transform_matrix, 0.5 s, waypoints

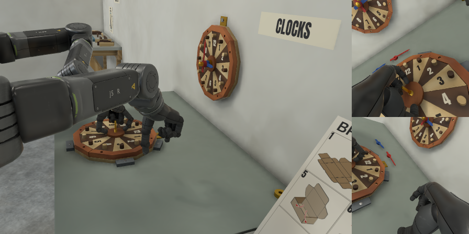R 482 -238 109, -3 9 -100, 87 50 2, 44, tips 15 6 125, 15 86 125, 6 44 74, -10 40 66, -22 39 60. L 416 2 34, 3 -10 -99, -100 -8 -3, 32, tips 15 -16 110, 17 -80 112, 7 -46 63, -10 -43 56, -22 -42 51. Base. Camera 274 -843 455, 36 85 -39, 93 -37 5
right matrix: -0.500 0.866 -0.032 0.482 0.862 0.500 0.085 -0.238 0.090 0.015 -0.996 0.109; gripper: 0.044; thumb: 0.015 0.006 0.125; index: 0.015 0.086 0.125; middle: 0.006 0.044 0.074; ring: -0.010 0.040 0.066; little: -0.022 0.039 0.060
left matrix: 0.081 -0.996 0.034 0.416 -0.992 -0.084 -0.099 0.002 0.101 -0.026 -0.995 0.034; gripper: 0.032; thumb: 0.015 -0.016 0.110; index: 0.017 -0.080 0.112; middle: 0.007 -0.046 0.063; ring: -0.010 -0.043 0.056; little: -0.022 -0.042 0.051
base: 0.000 0.000 0.000

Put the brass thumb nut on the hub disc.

right matrix: 0.138 0.989 0.062 0.609 0.961 -0.149 0.235 -0.312 0.242 0.027 -0.970 0.082; gripper: 0.039; thumb: 0.015 0.008 0.125; index: 0.015 0.082 0.125; middle: 0.006 0.043 0.074; ring: -0.010 0.041 0.066; little: -0.021 0.039 0.059
left matrix: 0.054 -0.998 0.034 0.417 -0.994 -0.057 -0.091 0.008 0.093 -0.028 -0.995 0.056; gripper: 0.042; thumb: 0.015 -0.007 0.118; index: 0.015 -0.086 0.119; middle: 0.006 -0.044 0.074; ring: -0.010 -0.041 0.062; little: -0.022 -0.040 0.057
